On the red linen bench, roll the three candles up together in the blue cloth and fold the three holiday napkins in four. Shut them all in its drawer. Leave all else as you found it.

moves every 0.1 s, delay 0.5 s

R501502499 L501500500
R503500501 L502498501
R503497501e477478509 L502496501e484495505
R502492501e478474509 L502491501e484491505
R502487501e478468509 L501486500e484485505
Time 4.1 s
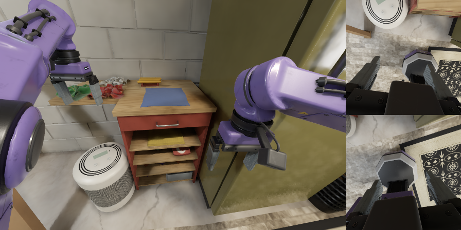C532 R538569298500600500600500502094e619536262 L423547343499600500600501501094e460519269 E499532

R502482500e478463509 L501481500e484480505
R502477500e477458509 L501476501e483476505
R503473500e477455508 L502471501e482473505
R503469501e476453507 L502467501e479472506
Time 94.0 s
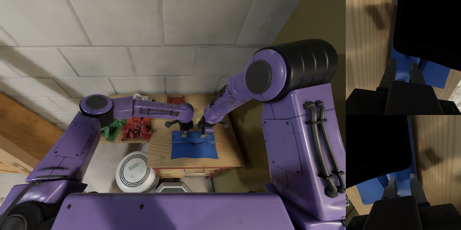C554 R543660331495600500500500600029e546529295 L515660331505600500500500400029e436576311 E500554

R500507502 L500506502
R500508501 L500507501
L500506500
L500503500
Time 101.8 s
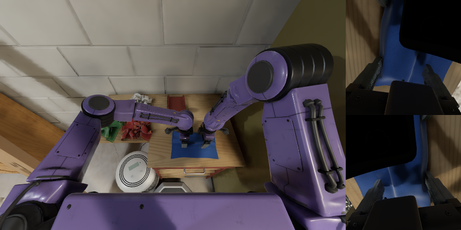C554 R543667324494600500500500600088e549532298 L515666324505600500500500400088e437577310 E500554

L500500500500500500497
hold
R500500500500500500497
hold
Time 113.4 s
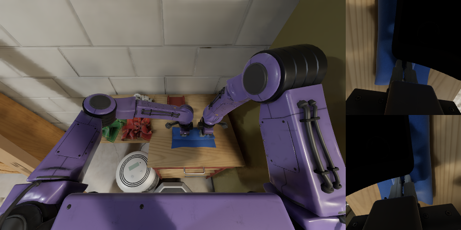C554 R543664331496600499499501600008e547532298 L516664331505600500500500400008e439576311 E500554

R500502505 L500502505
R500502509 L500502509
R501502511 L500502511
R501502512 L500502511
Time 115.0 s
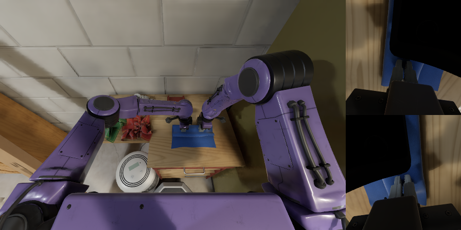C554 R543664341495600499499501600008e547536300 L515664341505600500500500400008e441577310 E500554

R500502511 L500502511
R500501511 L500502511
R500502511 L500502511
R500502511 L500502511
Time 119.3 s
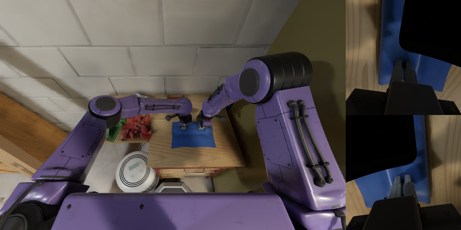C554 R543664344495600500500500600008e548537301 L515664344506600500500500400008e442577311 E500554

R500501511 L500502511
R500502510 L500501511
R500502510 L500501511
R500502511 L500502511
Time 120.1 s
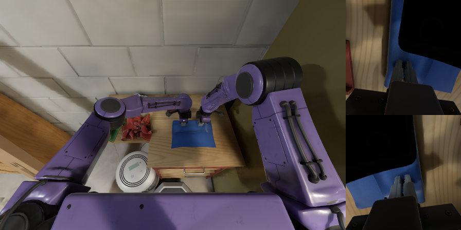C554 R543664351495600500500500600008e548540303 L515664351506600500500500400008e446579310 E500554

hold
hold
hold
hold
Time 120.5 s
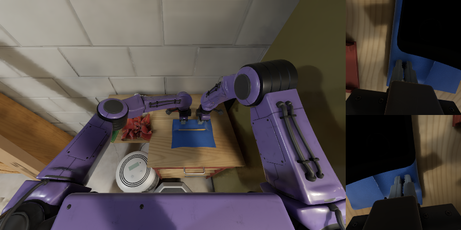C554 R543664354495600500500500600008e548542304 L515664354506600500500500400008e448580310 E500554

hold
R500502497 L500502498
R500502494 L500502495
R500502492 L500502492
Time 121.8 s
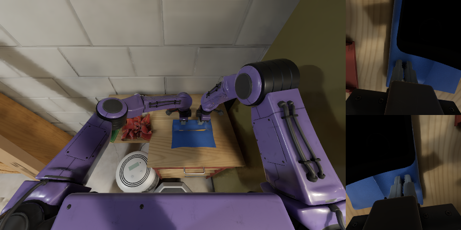C554 R544664352495600501500499600008e548541303 L516664352506600500500500400008e446579310 E500554

hold
R500498500500500500506 L500497500500500501506
R500495500499500500512 L500494500500500501512
R500493500 L500491500
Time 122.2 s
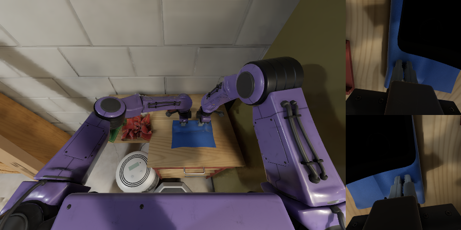C554 R543664350495600501500499600008e548540302 L516664350506600500500500400008e446578310 E500554

R500492499500500500524 L500490499501500500524
R500494499500500500500
R500496498
R500499499
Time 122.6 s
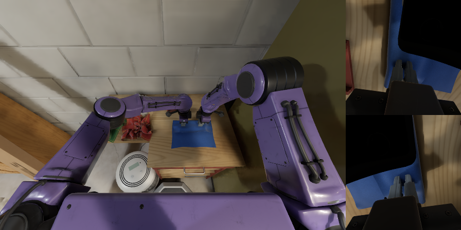C554 R543664350495600500500500600014e548540302 L515664350506600499500499400014e446578310 E500554

R500500499500500500524 L500500500500500500524
hold
hold
L499499499
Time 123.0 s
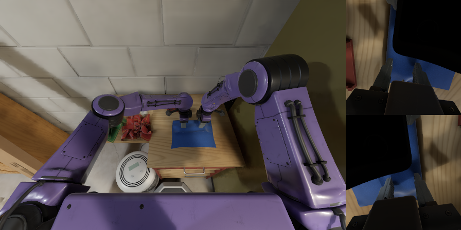C554 R543661350495600500500500600044e548538301 L515661350505600500500500400044e445576310 E500554

R500500499500500500524 L499499499500500500524
hold
hold
hold
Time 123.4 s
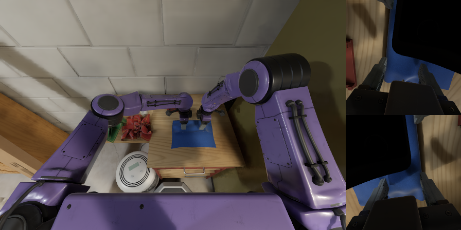C554 R543661349495600500500500600068e548537301 L515661350505600500500500400068e445575310 E500554

hold
hold
R500502500 L500503499
R500505500 L501505499
R500508500 L501508500
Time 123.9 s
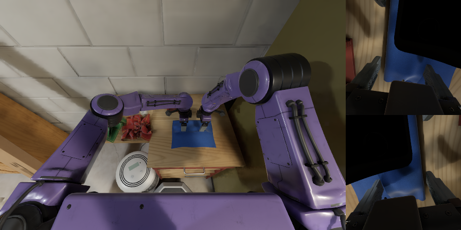C554 R543661349495600500500500600092e548537301 L515661349505600500500500400092e445575310 E500554

R500509500 L501510500499500500500
R500509500 L500510500
R500509500500500500497 L500510500500500500497
R500509500 L500509500500500500496
R499508501500500500496 L500508500500500500497
R500506501500500500497 L500507501
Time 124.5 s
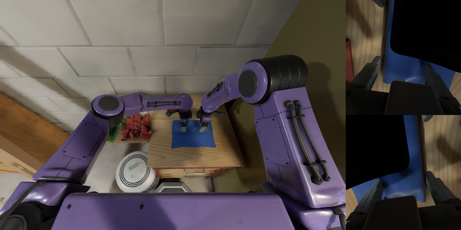C554 R543663349495600500500500600092e549538302 L515663349505600500500500400092e445576310 E500554

R500505501 L500505501500500500497
R500504501500500500497 L500504501
L499503501500500500497
R500502501500500500497 L499502501
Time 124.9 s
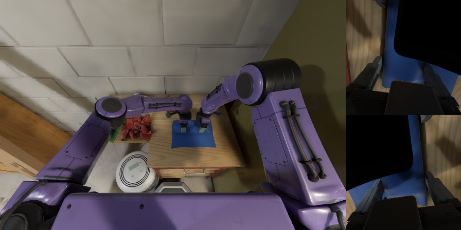C554 R543666349495600500500500600088e549541303 L515666349505600500500500400086e446578310 E500554

R500501501 L500501502
R500501501500500500497
hold
L500500500
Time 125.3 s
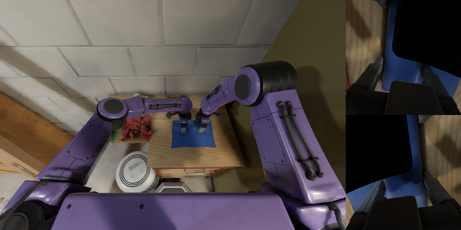C554 R543668350495600500500500600083e549543304 L516668350505600499500499400080e447579310 E500554

R500500500500500500497 L500500500500500500497
L500500500500500500496
R500500501 L500500500500500500497
L500500500
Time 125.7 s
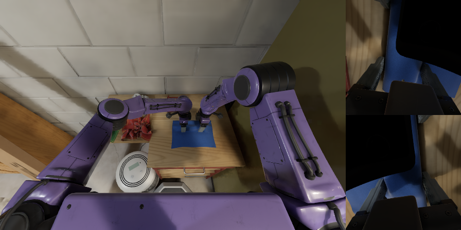C554 R543668350495600500500500600077e549543304 L515668350505600499500499400080e447580310 E500554

R500500501501500500497 L500500500500500500497
R500500500501500500508
R499500500500500500497 L500500501
hold
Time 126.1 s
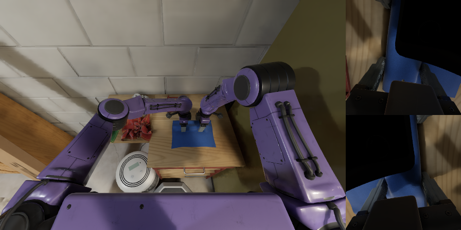C554 R543668350495600499500501600074e549543304 L515668350505600499500499400074e447580309 E500554

hold
hold
hold
hold
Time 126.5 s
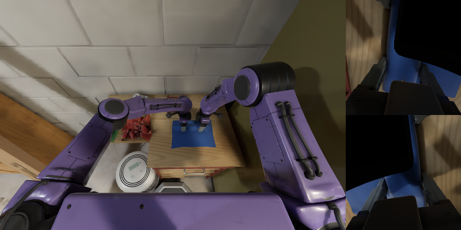C554 R543668350495600500500500600072e549543304 L515668350505600499500499400071e448580310 E500554

R500500500500500500503
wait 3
R500500500500500500503
R500500500500500500503
hold
R500500500500500500497
hold
hold
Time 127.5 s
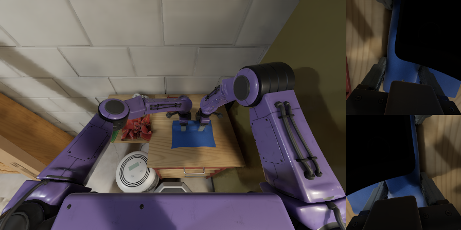C554 R543668351495600500500500600072e549543304 L515668351505600499500499400071e448580309 E500554

hold
hold
hold
hold
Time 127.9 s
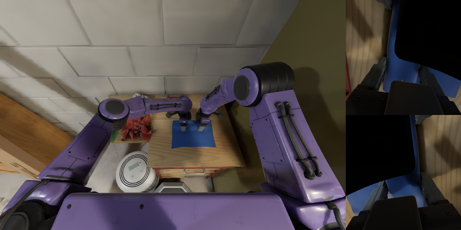C554 R543668351495600499500501600069e549543304 L515668351505600499500499400071e448580309 E500554

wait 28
R500500500501500500497 L500500500500500500497
R500500500501500500496 L500500500500500500508
R500500501 L500500500500500500497
hold
hold
hold
R500500500500500500497 L500500500500500500497
R500500500500500500508 L500500500500500500508
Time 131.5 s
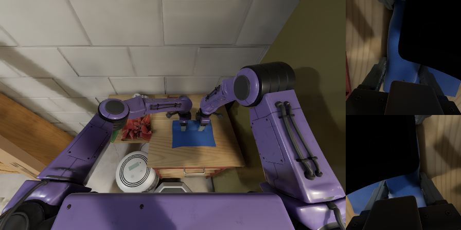C554 R543668351495600500500500600066e549543304 L516668351505600499500499400067e448580310 E500554

R500501500500500500508 L500500501500500500508
hold
hold
hold
hold
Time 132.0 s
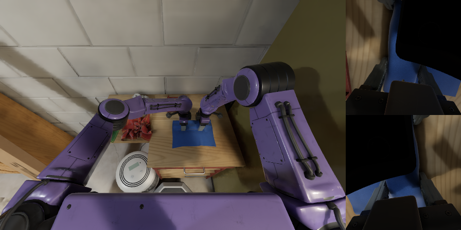C554 R543668351495600500500500600065e549543304 L516668351505600499500499400065e448580310 E500554

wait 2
R500500500500500500510 L499500500501500500510
R501499500500501500506 L499499500501500500506e495501500
R501496501 L499495500
R500492501 L500491500
R500486501 L500486500
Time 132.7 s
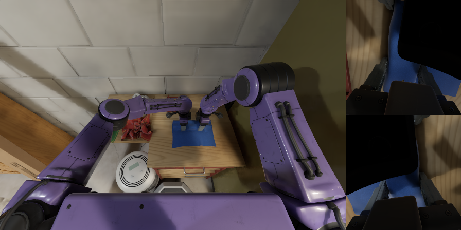C554 R543668351495600500500500600065e549543304 L516668351505600499500499400065e448580310 E500554

R500483501 L500483501
R500483502 L500484501
R500486502499500500479 L500486502500501500479
R500492503 L500491503
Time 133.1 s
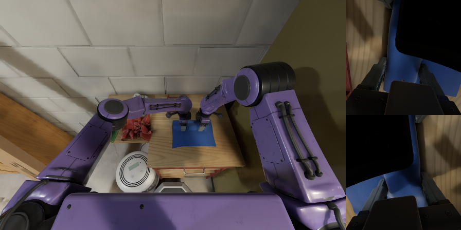C554 R543668351495600500501500600071e549543304 L515668351505600500500500400071e447580309 E500554

R500496505500500500470 L500496505500500500460
R500498507 L500499507500500500480
R500499508500500500480 L500500508500500500479
R500499508 L500499508
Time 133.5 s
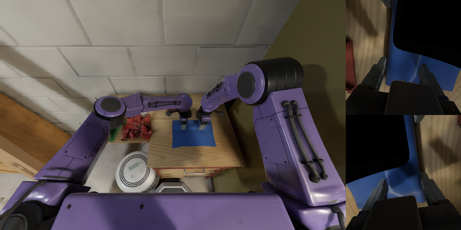C554 R543662351495600500501500600071e549539302 L515662351505600500500500400071e446576310 E500554

R500500507 L500500507
R500503505 L500503505
R500506503 L500506503
R500509502 L500508502
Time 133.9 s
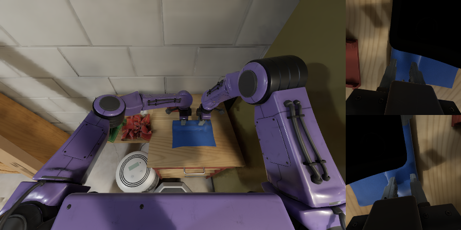C554 R543660353495600500501500600015e549539302 L515660353505600500500500400015e447576310 E500554

R500509502 L500509502
hold
R500503500
hold
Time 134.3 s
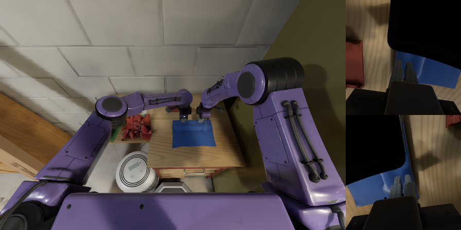C554 R543661355495600499501501600008e549540303 L515661355505600500499500400009e448577310 E500554

hold
L500501499
R500501500
L500502500
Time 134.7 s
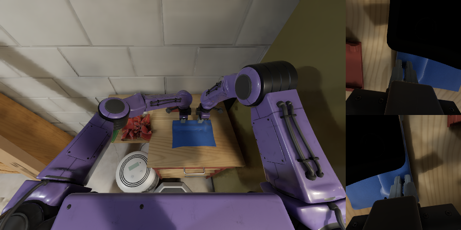C554 R543664356495600499501501600008e549543304 L515663356505600500499500400009e449579309 E500554

L500502500500500500497
R500502498 L500502498
R500502495 L500502495500500500507
R500501492 L500502492
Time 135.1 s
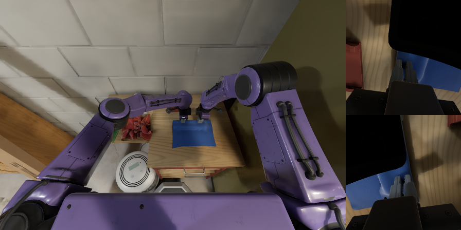C554 R543664356495600500501500600008e549543304 L515664356505600500499500400009e449579309 E500554

R500501490 L500502491
R500502490 L500502490
R500502490 L500502490
R500502490 L500501490
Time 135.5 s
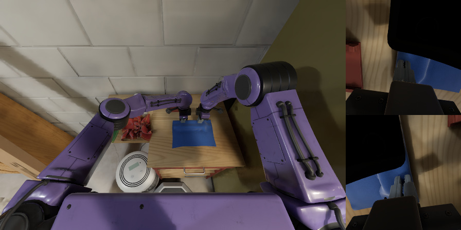C554 R544664356495600500501500600008e549543304 L515664356505600500499500400002e449579310 E500554

R500501490 L500502490
R500502490 L500502490
R500502490 L499502490
R500501490 L500502490
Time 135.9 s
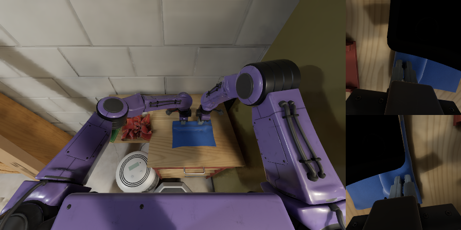C554 R544664353495600500501500600008e549541303 L515664353505600501500501400008e447578310 E500554

R500501490 L500501490
R500502490 L500502490
R500501490 L499502490
R500501489 L499502490
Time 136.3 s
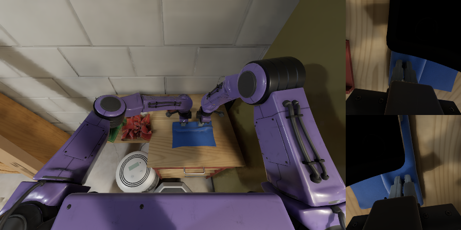C554 R544664350495600500501500600008e549539302 L515664349505600501500501400008e446576310 E500554

R500502490 L499502490
R500502490 L500502490
R500502490 L500502489
R500502490 L500503489
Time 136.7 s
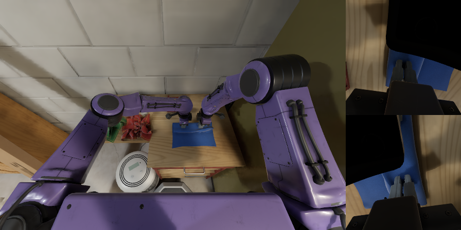C554 R544664346495600500501500600008e549537301 L515664346505600501500501400008e444574310 E500554

R500502490 L500502489
R500502490 L500502490
R500502490 L499502490
R500502492 L499502492
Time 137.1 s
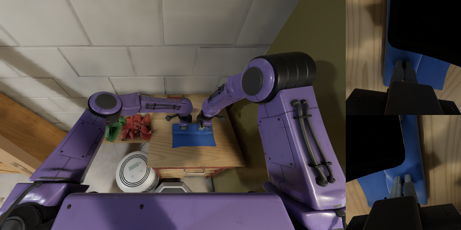C554 R544664342495600500501500600008e550536301 L515664342505600501500501400008e443573311 E500554

R500502495
hold
L500502500
hold
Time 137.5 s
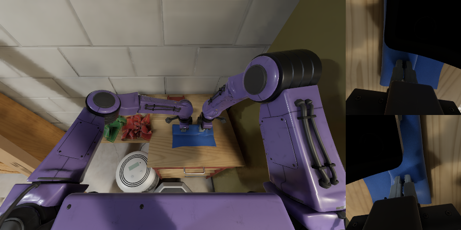C554 R544663339495600500501500600008e550535300 L515663339505600501500501400008e443571311 E500554

hold
R500499501500499501500 L500499501
R500496502 L500496503
R499494504 L500493505
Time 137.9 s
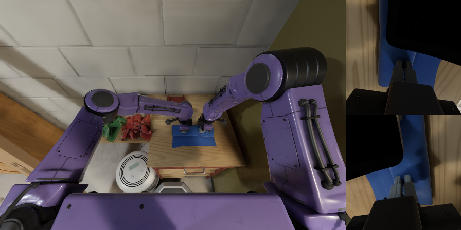C554 R544663337495600500501500600008e550534299 L515663337505600500500500400008e442571311 E500554

R499493506 L500492507
R499494512 L500494511
R499497518 L499497517
R500499521 L500499521
R500501522 L500501522
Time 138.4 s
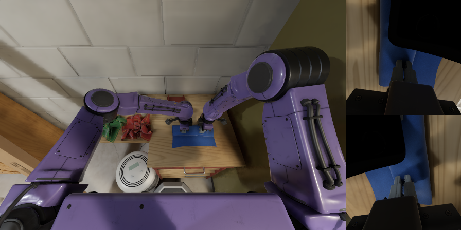C554 R544663337494600500500500600008e550533299 L515663337505600500500500400008e442570310 E500554

R500503516 L501503516
R500505510 L500505510500500500500
R500506504 L500506504
R500506502 L500506502
